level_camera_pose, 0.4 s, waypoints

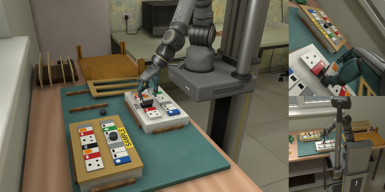R 10 410 792, -1 100 0, -90 -1 -44, 25, tips 14 13 104, 12 63 105, 6 38 53. Base. Camera 1321, 0 46 89, 100 0 0
R503603448499600500410499456025t500500500i500500500m500500500 B500500500

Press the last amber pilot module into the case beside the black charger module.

R504604447499600500406499465009t500516497i502484497m500500501
